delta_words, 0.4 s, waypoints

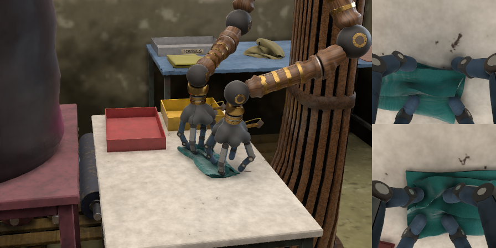R 57 784 1841, 3 100 1, -32 2 -95, 47, tips 0 -35 178, 32 0 177, 0 31 177, -31 0 177. L 156 777 1687, -5 98 21, 93 13 -36, 78, tips 0 49 179, 49 0 179, 0 -49 179, -49 0 179. Base. Camera 808, 0 35 94, 100 -1 0

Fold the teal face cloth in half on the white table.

R left 1 up 14 tipaway 0 open 4t500499501i501500501m500503501r497500502 L right 1 up 8 near 1 tipaway 0 close 1t500499500i499500500m500500500r495502502 B500500500
